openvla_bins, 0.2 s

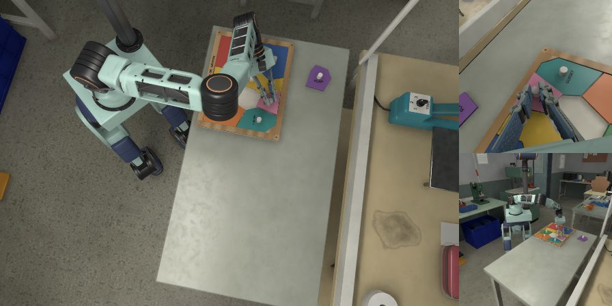R 149 -202 1177, 34 73 59, -86 50 -12, 17. Camera 1164, 1 -20 -98

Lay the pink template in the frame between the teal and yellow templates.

129 128 129 128 128 128 0
